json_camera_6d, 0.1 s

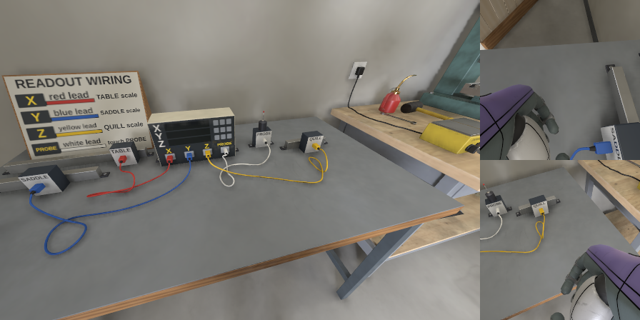R 335 5 218, -59 73 34, 37 -13 92, 15, tips 17 26 107, 17 68 108, 6 44 75, -10 40 66. L -565 64 380, 29 29 91, 73 -68 -1, 16, tips 17 -25 106, 17 -69 107, 6 -43 74, -10 -40 66. Base. Camera 382, 0 -82 -58
{"right": {"position": [0.335, 0.005, 0.218], "rotation": [-0.716, -0.671, 0.192, 0.367, -0.128, 0.921], "gripper": 0.015, "thumb": [0.017, 0.026, 0.107], "index": [0.017, 0.068, 0.108], "middle": [0.006, 0.044, 0.075], "ring": [-0.010, 0.040, 0.066]}, "left": {"position": [-0.565, 0.064, 0.380], "rotation": [-0.621, -0.671, 0.405, 0.730, -0.684, -0.012], "gripper": 0.016, "thumb": [0.017, -0.025, 0.106], "index": [0.017, -0.069, 0.107], "middle": [0.006, -0.043, 0.074], "ring": [-0.010, -0.040, 0.066]}, "base": [0.000, 0.000, 0.000]}

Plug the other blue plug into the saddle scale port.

{"right": {"position": [0.335, 0.005, 0.218], "rotation": [-0.716, -0.671, 0.192, 0.367, -0.128, 0.921], "gripper": 0.015, "thumb": [0.017, 0.025, 0.107], "index": [0.017, 0.069, 0.108], "middle": [0.006, 0.044, 0.075], "ring": [-0.010, 0.040, 0.066]}, "left": {"position": [-0.563, 0.064, 0.368], "rotation": [-0.621, -0.670, 0.406, 0.730, -0.684, -0.013], "gripper": 0.019, "thumb": [0.016, -0.022, 0.106], "index": [0.016, -0.072, 0.107], "middle": [0.006, -0.043, 0.074], "ring": [-0.010, -0.040, 0.065]}, "base": [0.000, 0.000, 0.000]}
